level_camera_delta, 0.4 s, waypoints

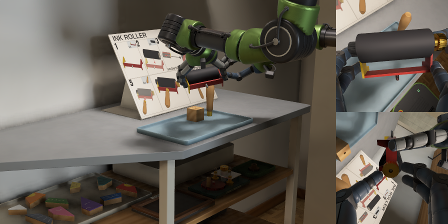R 183 293 1708, -96 20 -18, -6 -81 -58, 28, tips 0 -23 146, 12 22 146, -12 23 147. L 105 318 1661, 7 75 66, 99 -11 2, 111, tips 0 69 146, 12 -67 147, -12 -51 147. Base. Camera 473, 0 25 97, 100 -1 0

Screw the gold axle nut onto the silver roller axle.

R495500498565487513499t500500500i500499500m500498499 L500499500500500500486t500476504i500523504m500523499 B500500500
